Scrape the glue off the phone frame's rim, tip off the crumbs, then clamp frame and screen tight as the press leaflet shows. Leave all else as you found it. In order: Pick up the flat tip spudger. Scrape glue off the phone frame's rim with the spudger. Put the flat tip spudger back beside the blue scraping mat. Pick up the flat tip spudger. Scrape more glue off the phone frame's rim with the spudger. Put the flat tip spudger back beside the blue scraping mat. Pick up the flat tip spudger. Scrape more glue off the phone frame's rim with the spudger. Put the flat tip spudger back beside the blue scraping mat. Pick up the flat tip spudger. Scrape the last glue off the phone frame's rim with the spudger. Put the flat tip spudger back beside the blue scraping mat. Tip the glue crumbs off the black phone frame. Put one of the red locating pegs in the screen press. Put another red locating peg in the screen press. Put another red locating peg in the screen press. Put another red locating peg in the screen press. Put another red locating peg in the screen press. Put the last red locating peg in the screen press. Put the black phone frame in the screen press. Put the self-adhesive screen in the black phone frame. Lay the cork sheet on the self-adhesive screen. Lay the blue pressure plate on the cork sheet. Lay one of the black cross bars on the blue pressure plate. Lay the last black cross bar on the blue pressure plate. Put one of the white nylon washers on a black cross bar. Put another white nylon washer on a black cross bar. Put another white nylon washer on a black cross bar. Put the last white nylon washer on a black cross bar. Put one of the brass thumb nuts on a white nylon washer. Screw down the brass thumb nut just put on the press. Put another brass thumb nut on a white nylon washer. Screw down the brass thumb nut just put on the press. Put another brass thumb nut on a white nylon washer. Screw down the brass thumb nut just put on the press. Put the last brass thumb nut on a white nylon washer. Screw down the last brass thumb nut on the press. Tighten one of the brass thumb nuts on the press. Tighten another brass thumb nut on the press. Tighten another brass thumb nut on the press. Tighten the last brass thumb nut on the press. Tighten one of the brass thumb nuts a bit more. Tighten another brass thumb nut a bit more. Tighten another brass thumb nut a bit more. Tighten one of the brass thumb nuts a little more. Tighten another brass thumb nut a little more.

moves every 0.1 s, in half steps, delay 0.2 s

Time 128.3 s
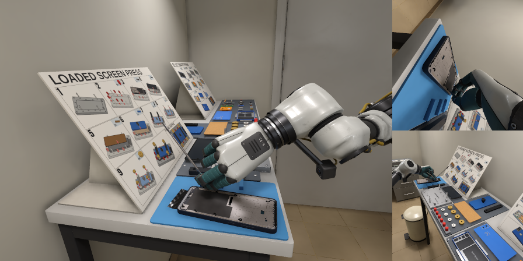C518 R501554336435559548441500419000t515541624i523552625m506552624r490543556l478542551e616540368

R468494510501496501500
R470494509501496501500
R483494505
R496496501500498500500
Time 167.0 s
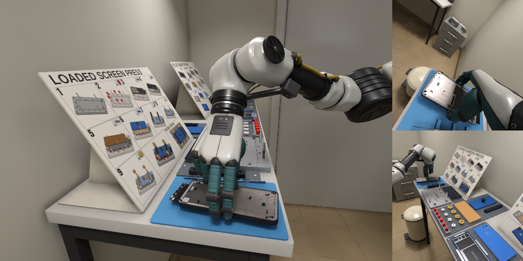C518 R511554325500600501463501407070t515505625i524589625m506590625r490541557l479540552e594522363

R505490591523486495500
R505492585526486495500
R504490572527488494500
R504488545531492493500
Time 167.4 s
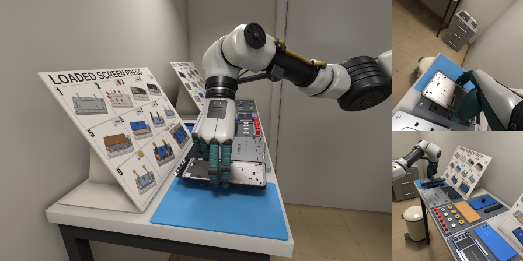C518 R511552344503599516472516405070t515505624i524589625m507590625r490542556l478541551e592516366

R502488514536496492500
R500488494537500493500
R501486486538500495500
R501486483539502492500
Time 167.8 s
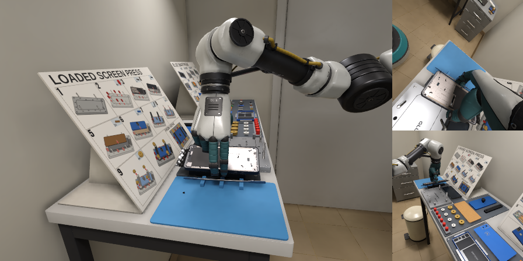C518 R511550353507592538478538410070t515505624i524589625m507590625r490542556l478541551e587515360

R501488483539502492500
R499488482537500493500
R501490480537500493500
R501492483537502493500
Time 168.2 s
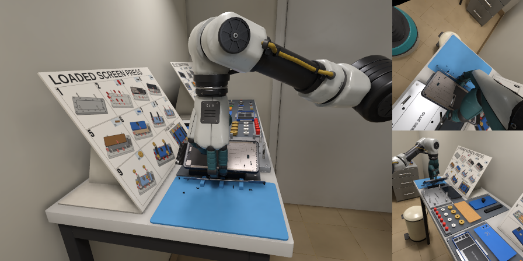C518 R511548351512579561480562424070t515505624i524589625m507590625r490542556l478541551e583516343

R501492483534502493500
R501492486527500494500
R502494490521498497500
R503496494
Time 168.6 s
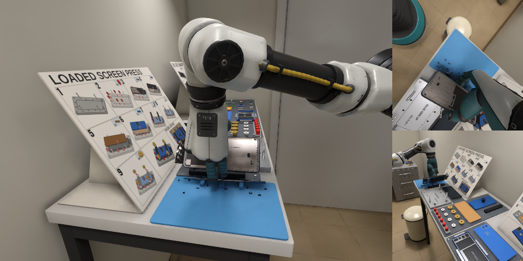C518 R510546349517561578484580442070t515505624i524589625m507590625r490542556l478541551e580512328

hold
hold
hold
hold
